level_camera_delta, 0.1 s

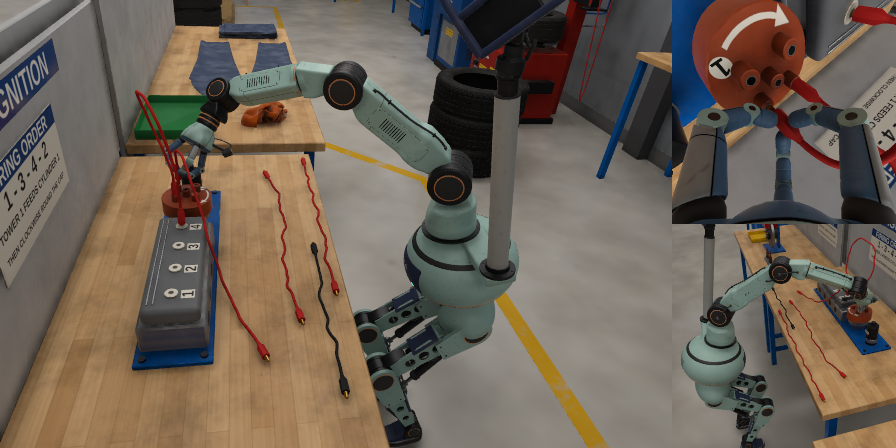R -386 661 1238, -42 71 -57, -50 -70 -50, 16, tips 0 -17 131, 14 7 132, -15 8 131. Base. Camera 834, 3 54 84, 100 -6 0

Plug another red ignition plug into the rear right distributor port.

R495505500500500500485t500501500i486499491m512496492 B500500500
